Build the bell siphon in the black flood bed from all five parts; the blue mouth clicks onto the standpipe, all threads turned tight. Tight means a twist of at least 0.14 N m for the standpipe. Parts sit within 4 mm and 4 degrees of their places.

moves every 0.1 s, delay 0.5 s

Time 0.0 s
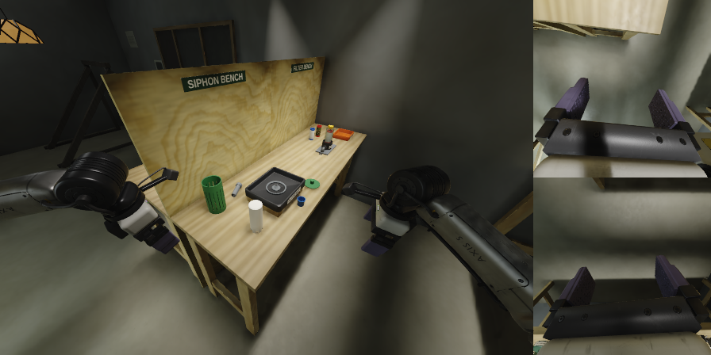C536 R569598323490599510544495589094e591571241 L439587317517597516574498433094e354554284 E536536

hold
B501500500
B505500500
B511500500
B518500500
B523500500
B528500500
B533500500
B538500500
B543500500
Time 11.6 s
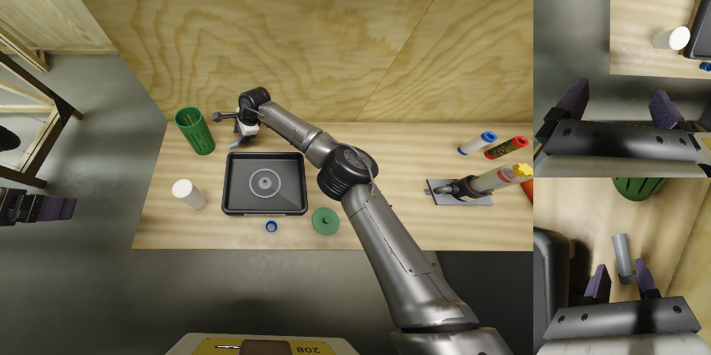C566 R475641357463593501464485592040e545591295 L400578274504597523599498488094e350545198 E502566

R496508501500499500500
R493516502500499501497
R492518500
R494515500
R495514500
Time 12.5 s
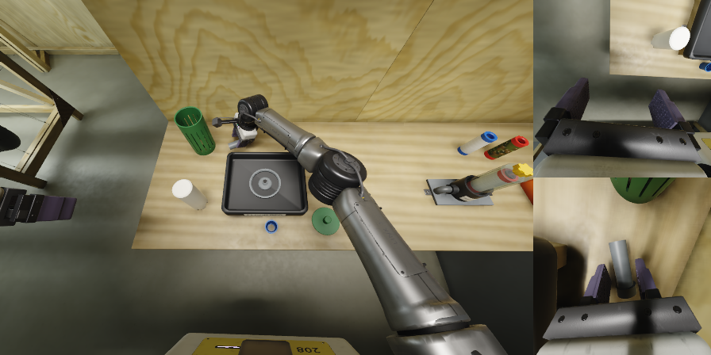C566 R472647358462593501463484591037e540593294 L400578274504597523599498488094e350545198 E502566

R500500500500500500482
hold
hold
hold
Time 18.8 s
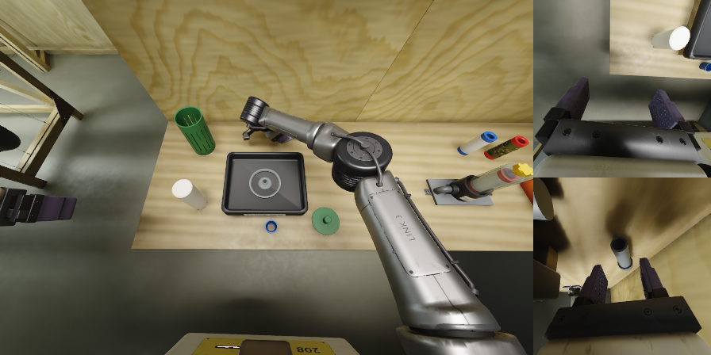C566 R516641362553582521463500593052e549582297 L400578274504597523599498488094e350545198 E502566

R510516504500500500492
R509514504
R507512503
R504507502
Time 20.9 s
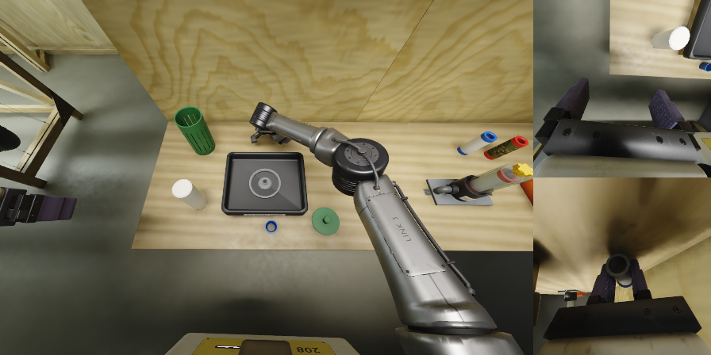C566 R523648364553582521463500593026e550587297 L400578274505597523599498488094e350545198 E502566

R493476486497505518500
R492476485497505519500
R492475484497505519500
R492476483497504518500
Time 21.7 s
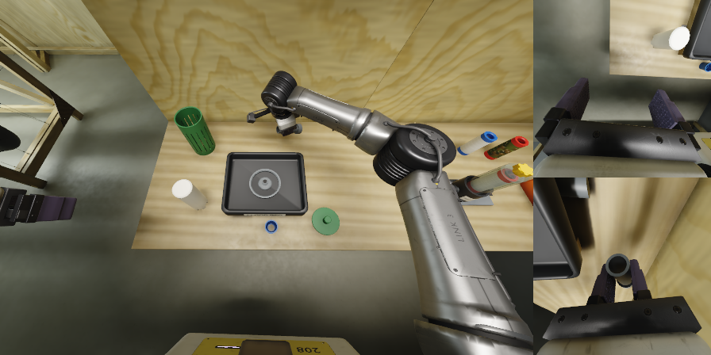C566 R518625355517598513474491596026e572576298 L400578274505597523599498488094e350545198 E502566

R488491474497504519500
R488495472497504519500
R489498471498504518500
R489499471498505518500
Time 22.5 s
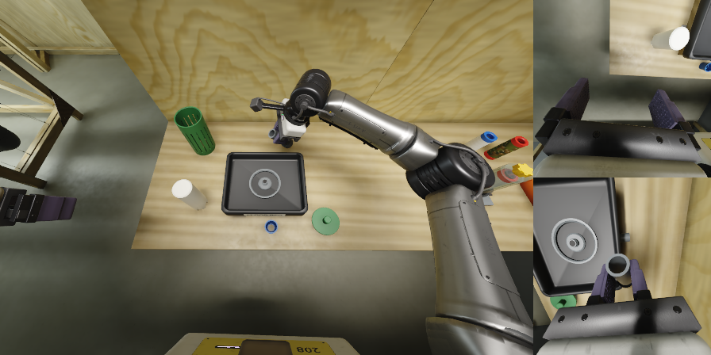C566 R509612335465593508493489599026e593583291 L400578274505597523599498488094e350545198 E502566

R489503472498504519500
R490504474497504519500
R492506482497504518500
R495507491498504516500
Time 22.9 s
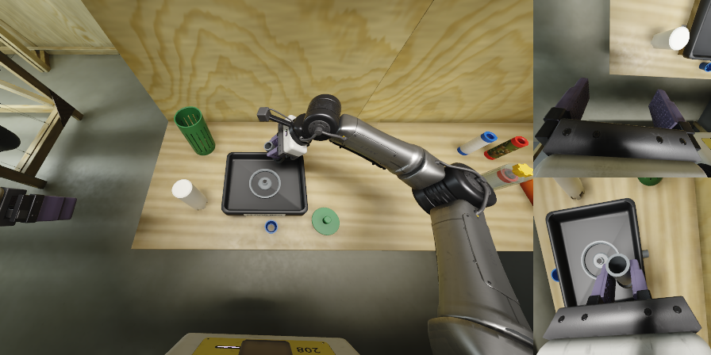C566 R504612322442581508503492600026e601592284 L400578274505597523599498488094e350545198 E502566

R498505498499503511500
hold
hold
hold
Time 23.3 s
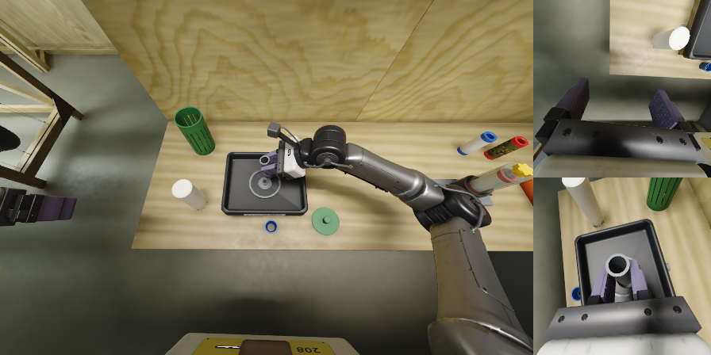C566 R499613311423563510510497599026e607603276 L400578274505597523599498488094e350545198 E502566

hold
R500511499
R500520499
R500520499
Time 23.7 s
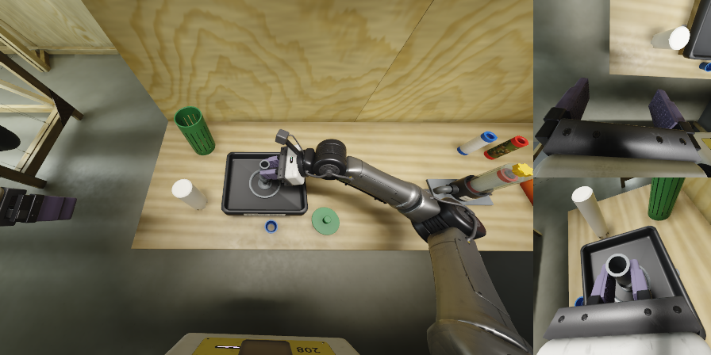C566 R499615310416552512514500599026e609610270 L400578274505597523599498488094e350545198 E502566

R500515500
R500511501
R500509500
R500506500
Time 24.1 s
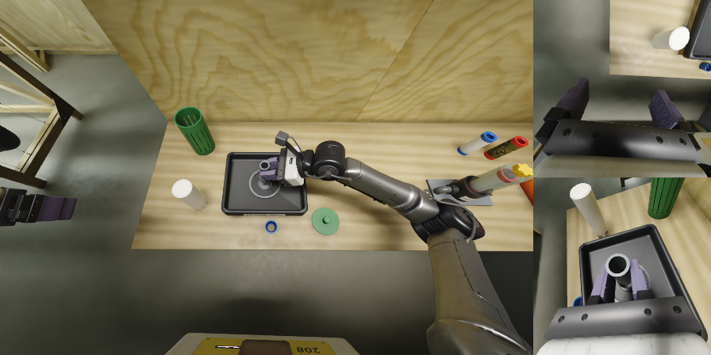C566 R499618310416552512514500599026e609611270 L400578274505597523599498488094e350545198 E502566

hold
hold
R500500500500500500500
hold
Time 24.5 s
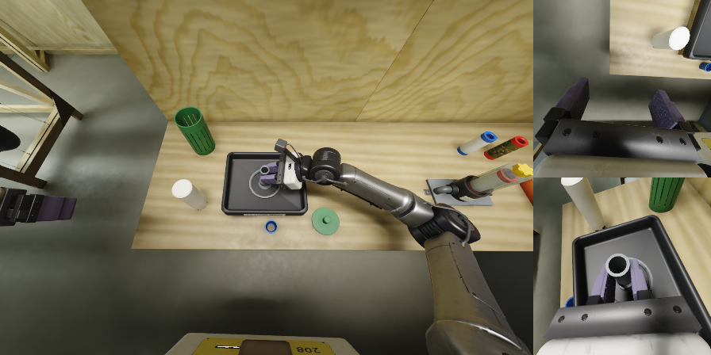C566 R499624310416552512514500599026e609614268 L400578274505597523599498488094e350545198 E502566

hold
hold
R500500500500500500518
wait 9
R500501500500499499500
R500502500501498495500
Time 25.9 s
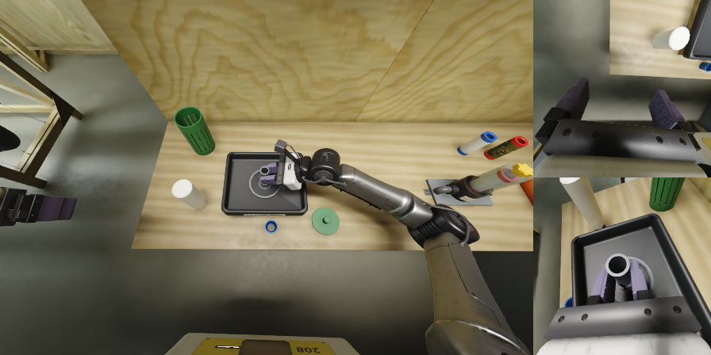C566 R498625310416552512514500599026e609615267 L400578274504597523599498488094e350545198 E502566

R500502500502496491500
R499501499502494487500
R499501499502493484500
R500501500502492483500
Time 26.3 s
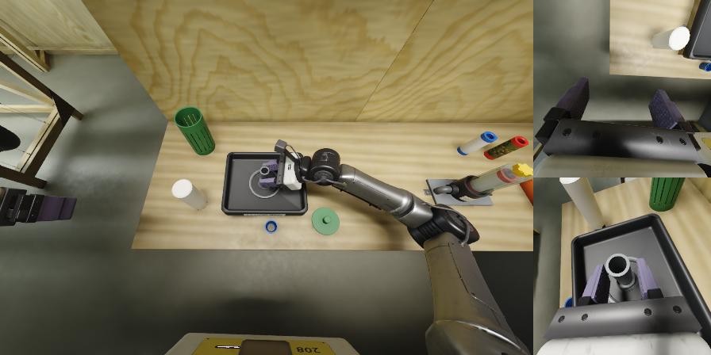C566 R499625310416552512514500599044e609615267 L400578274504597523599498488094e350545198 E502566

R500501500502492483497
R500501500502492483500
R500500500502492483500
R500500500502492482500
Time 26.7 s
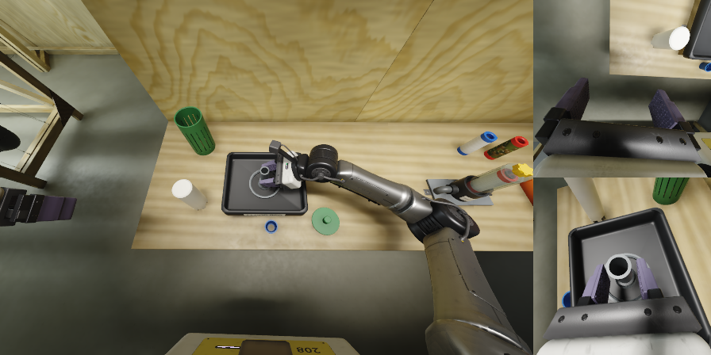C566 R498625309422562508508497600044e607611271 L400578274504597523599498488094e350545198 E502566

R500500500502492482500
R500500500502492483500
R501500500502492483500
R501499500502492483500
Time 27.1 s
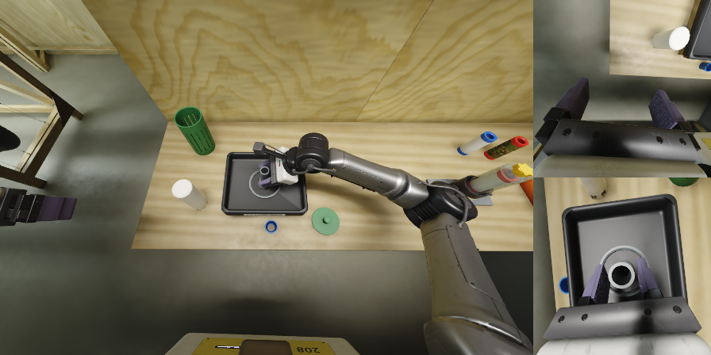C566 R498626309439580502495493600044e601603280 L400578274504597523599498488094e350545198 E502566

R501499500502492483500
R500499500502492483500
R500499500502493484500
R500499500502495488500
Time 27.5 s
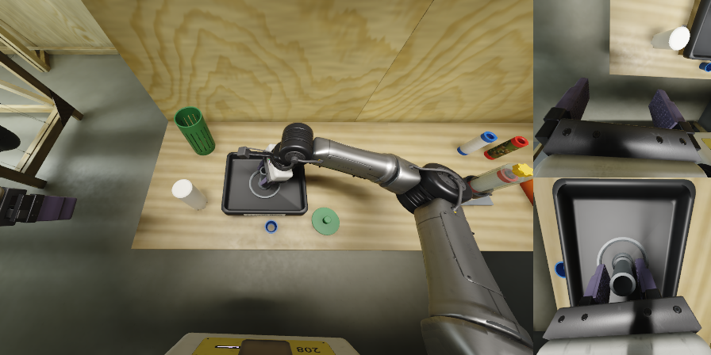C566 R498626309462592499481493598041e594595287 L400578274504597523599498488094e350545198 E502566

R501499501501489492500
R501500500501471496500
R500500500501456499482
R500500500500450500500
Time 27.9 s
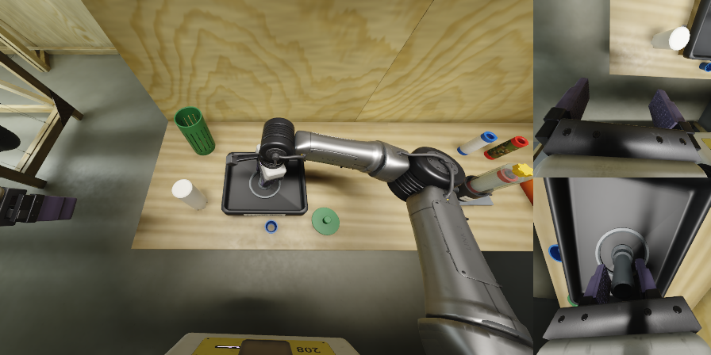C566 R499626309487599499468497595041e584588293 L400578274504597523599498488094e350545198 E502566

R500500500500457500500
R500500500500477500500
R500500500500493500500
hold
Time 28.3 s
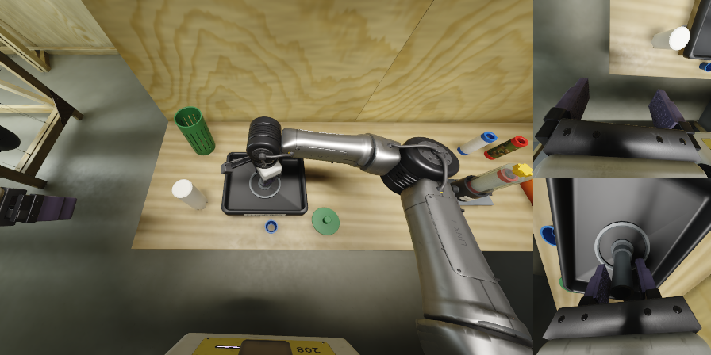C566 R499625310500600500447500585041e579583295 L400578274504597523599498488094e350545198 E502566

hold
hold
R500500500500500500494
hold
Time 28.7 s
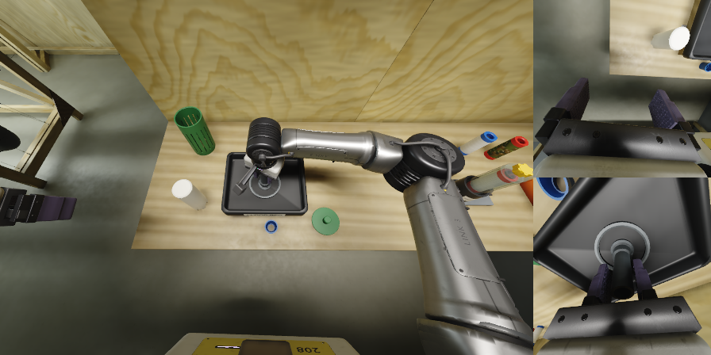C566 R499625310500600500410500543030e579581295 L400578274505597523599498488094e350545198 E502566

hold
R500500500500511500500
R500500500500524500500
R500500500500538500500
R500500500500549500500
R500500501500553501500
R500500501500554501500
R500500501500554500500
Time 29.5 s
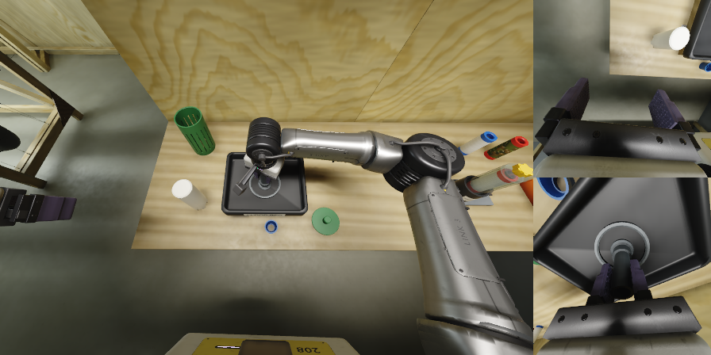C566 R499625310500600500412500547027e579581295 L400578274504597523599498488094e350545198 E502566

R500500501500554501500
R500500501500554501500
R500500501500555500500
R500500501500555500500
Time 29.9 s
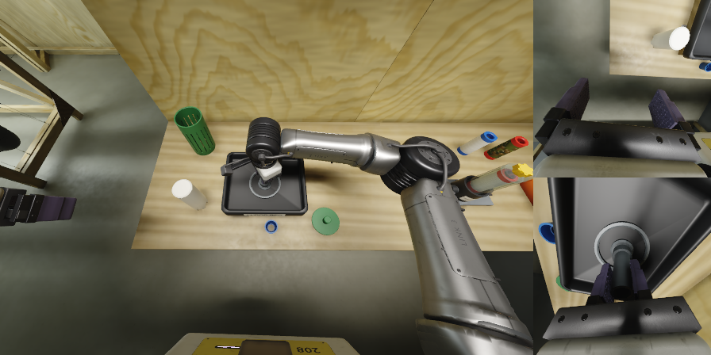C566 R499625310500600500459500591027e579584295 L400578274504597523599498488094e350545198 E502566

R500500501500554500500
R500500501500554500500
R500500501500554500500e501499500
R500500501500554500500e502495501
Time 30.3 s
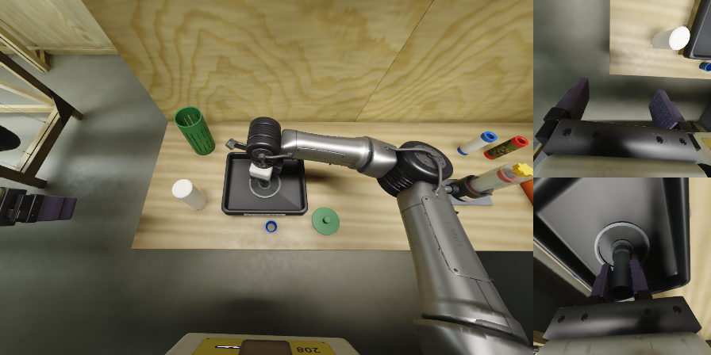C566 R499625310500600500538500593027e579587295 L400578274504597523599498488094e350545198 E502566

R500500501501554500500
R500500501501554500500
R500500501500555500500e500496501
R500500501500555500500
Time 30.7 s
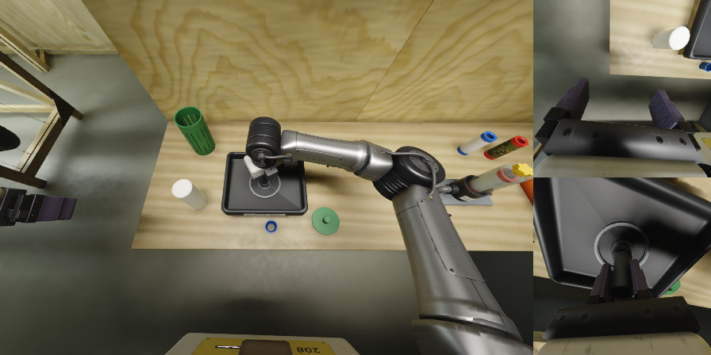C566 R499625310500600500593500537027e578591294 L400578274504597523599498488094e350545198 E502566

R500500501500552500510
R500500501500543500506
R500500501500531500509
R500500501500517500500
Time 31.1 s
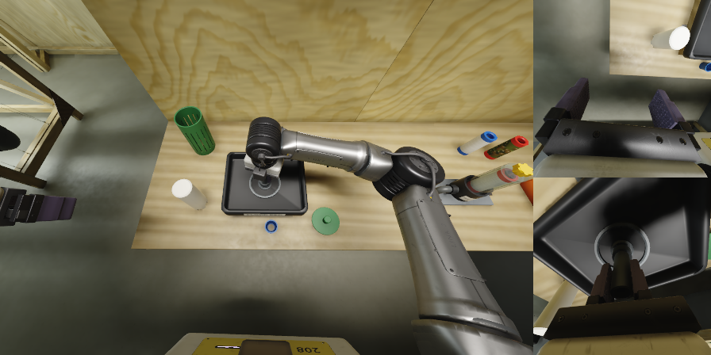C566 R499625310500600500591500459027e578591294 L400578274504597523599498488094e350545198 E502566

hold
hold
R500500499500498500500
R500500500500489500500
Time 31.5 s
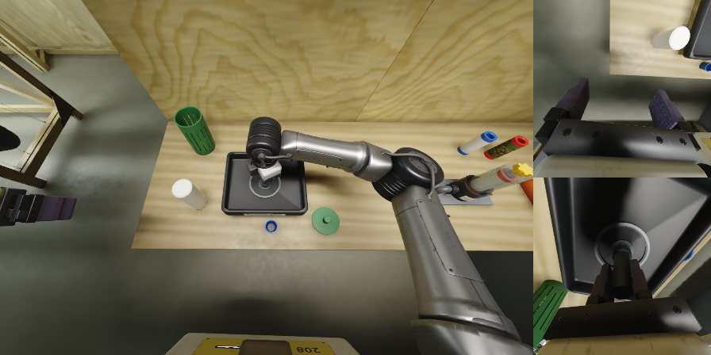C566 R499625310500600500539500408027e578591294 L400578274504597523599498488094e350545198 E502566

R500500500500477500500
R500500500500464500500
R500500500500453500500
R500500500500448500500
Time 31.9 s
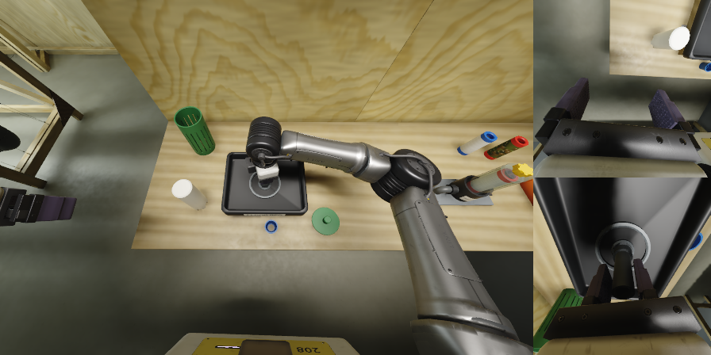C566 R499625310500600500525500403036e578592293 L400578274504597523599498488094e350545198 E502566

R500500500501447500500
R500500500501447500500
R500500500500448500500
R500500500500448500500
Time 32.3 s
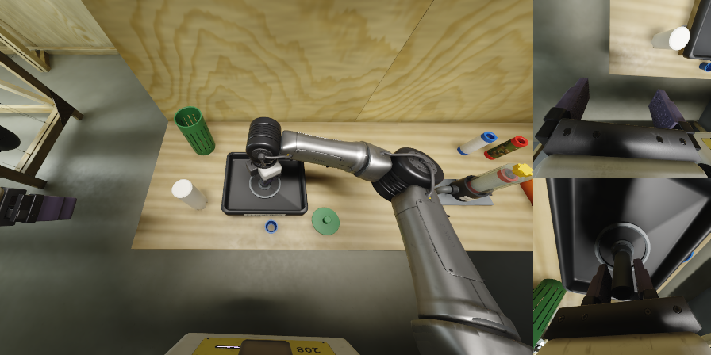C566 R499625310500600500554500416036e578591294 L400578274505597523599498488094e350545198 E502566

R500500500500447500500
R500500500500447500500
R500500500500447500500
R500499500500447500500
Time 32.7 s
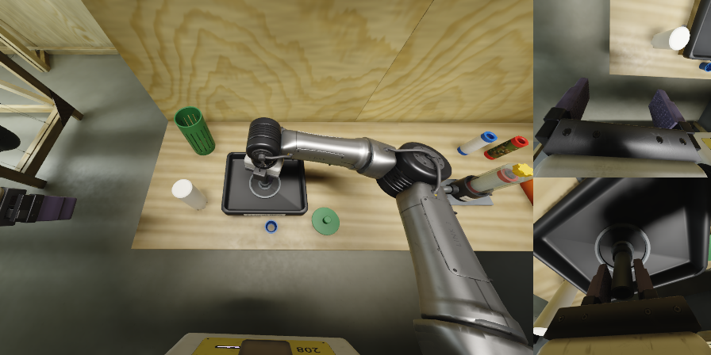C566 R499626310500600501598500478036e579587294 L400578274505597523599498488094e350545198 E502566

R500499500500447500500
R500500500500448500500
R500500500500448500500
R500500500500447500500
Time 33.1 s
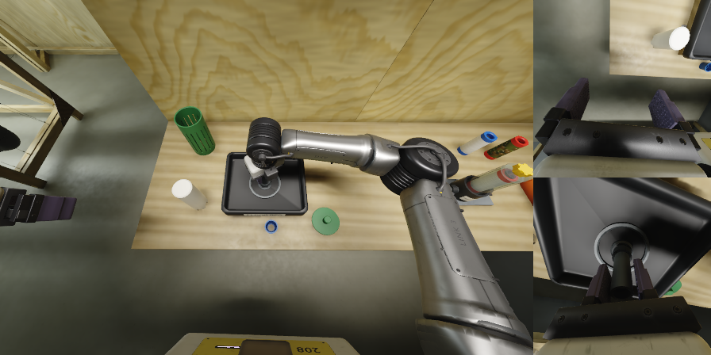C566 R499626310500600500585500553036e579584295 L400578274504597523599498488094e350545198 E502566

R500500500500447500500
R500500500500447500500
R500500500500448500500
R500500500500448500500
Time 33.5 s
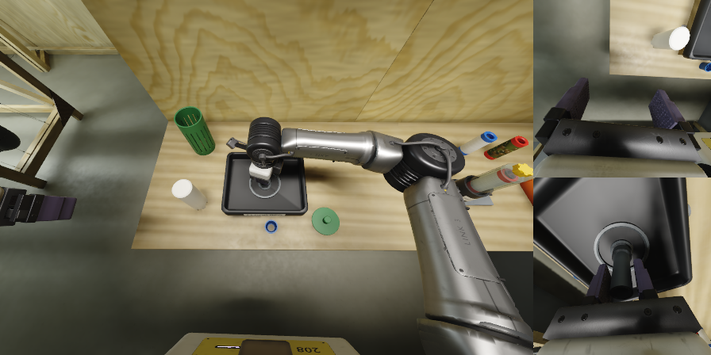C566 R499626310500600500522500597036e580581295 L400578274504597523599498488094e350545198 E502566

R500500500500447500500
R500500500500447500500
R500500500500447500500
R500500500500447500500
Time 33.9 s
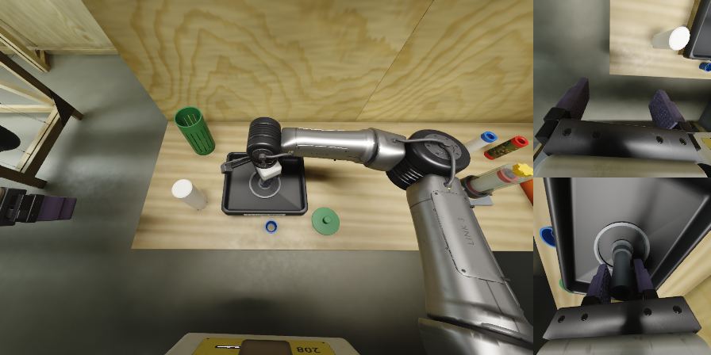C566 R499626310500600500447500585036e580578296 L400578274504597523599498488094e350545198 E502566

R500500500500447500500
R500500500500448500500
R500500500500450500487
R500500500500458500500
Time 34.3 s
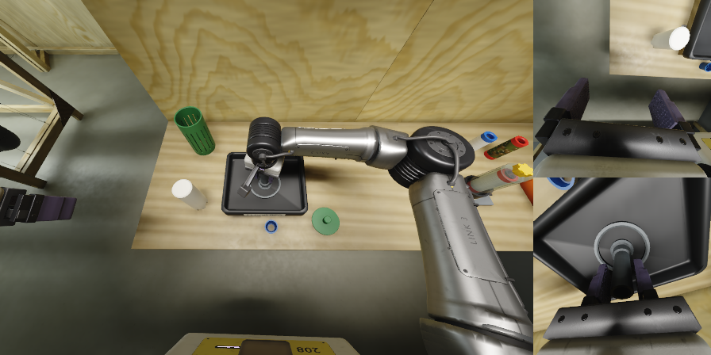C566 R499626310500600500403500522036e580576296 L400578274504597523599498488094e350545198 E502566

R500500500500469500500
R500500500500484500500
R500500500500495500500
hold
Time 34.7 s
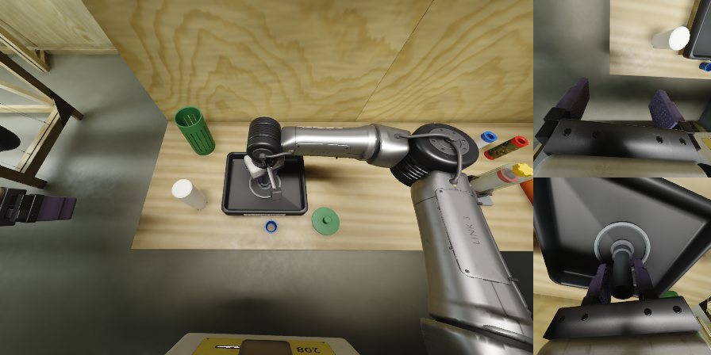C566 R499626310500600500415500447036e579575296 L400578274505597523599498488094e350545198 E502566

hold
R500500501500500500494
hold
hold
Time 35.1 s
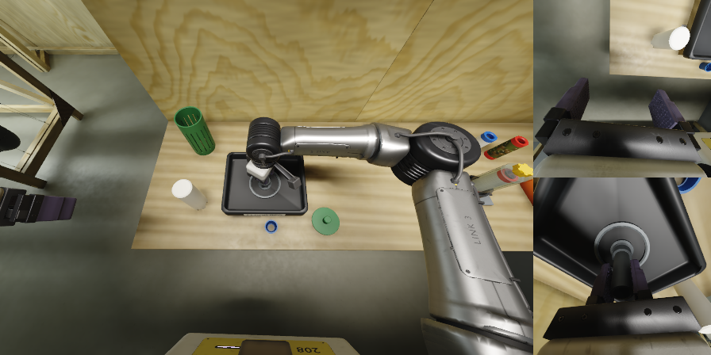C566 R499626310500600500448500414027e579574296 L400578274504597523599498488094e350545198 E502566

R500500501501511500500
R500500501501524500500
R500500501500537500500e500500500
R500500501500547500500
R500500501501552500500
R500500501500553500500
R500500501500553500500
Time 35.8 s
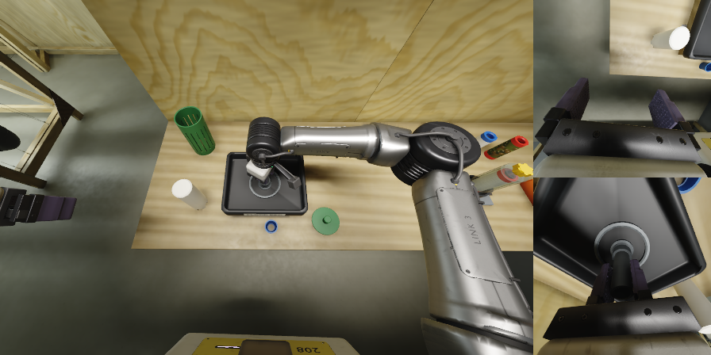C566 R499626310500600500444500417027e579574296 L400578274504597523599498488094e350545198 E502566

R500500501500552499500
R500500501500552499500
R500500501500553500500
R500500501500553500500
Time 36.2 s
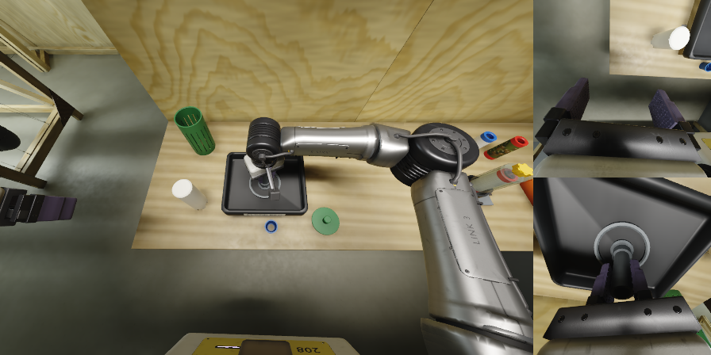C566 R499626310500600500405500468027e579575296 L400578274505597523599498488094e350545198 E502566

R500500501500553500500
R500500501500553500500
R500500501500553500500
R500500501500552500500
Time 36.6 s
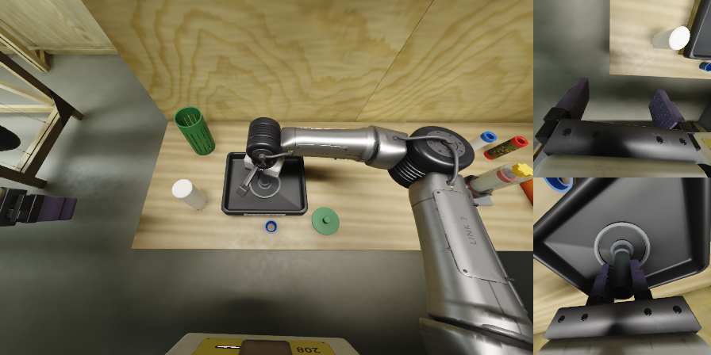C566 R499626310500600500410500544027e579577296 L400578274505597523599498488094e350545198 E502566

R500500501500552500500
R500500501500553500500
R500500501500553500500e498503500
R500500501500553500500
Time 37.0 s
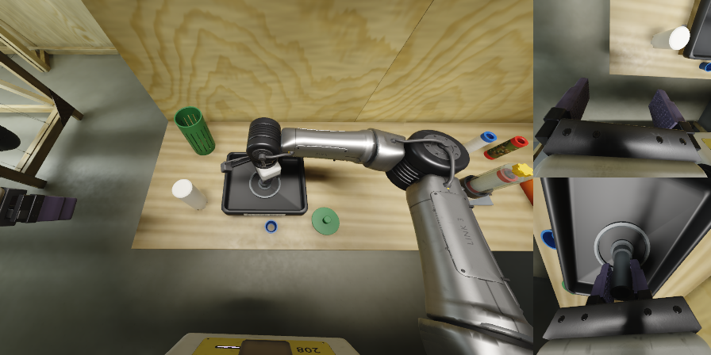C566 R499626310500600500468500595027e579579296 L400578274504597523599498488094e350545198 E502566

R500500501500553500500
R500500501500553500500
R500500501500553500500
R500500502500552501500
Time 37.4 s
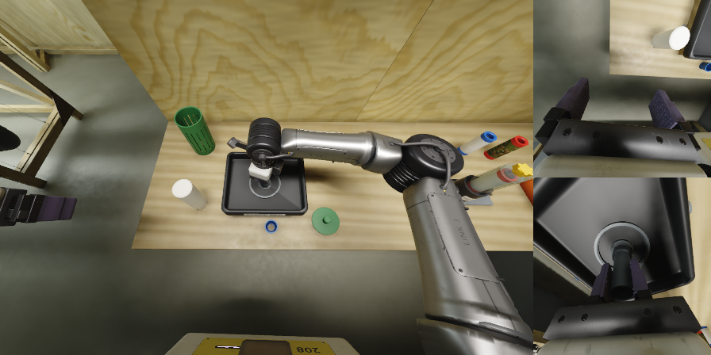C566 R499626310500600500543500590027e579582295 L400578274504597523599498488094e350545198 E502566

R500500502500552501500
R500500502500553501500
R500500502500553501500
R500500502500553501500
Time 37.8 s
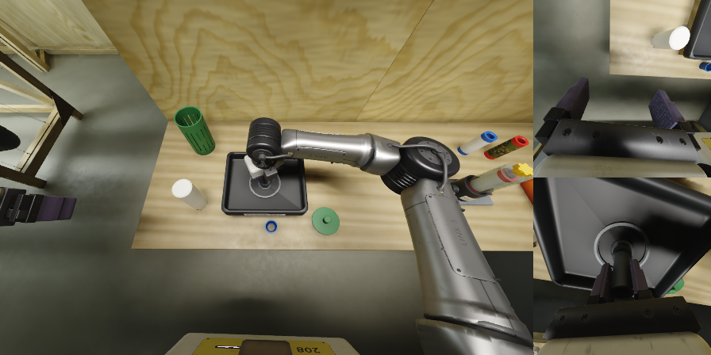C566 R499626310500600500595500533027e579584295 L400578274504597523599498488094e350545198 E502566

R500500502500551501510
R500500502500542500506
R500500502500530500509
R500500501501516501500
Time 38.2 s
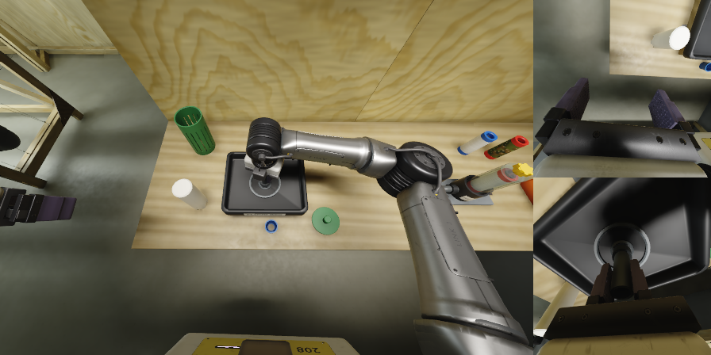C566 R499626310500600500590500457027e579587295 L400578274504597523599498488094e350545198 E502566

R500500501
R500500500500501500500
R500500500500498500500
R500500500500489500500
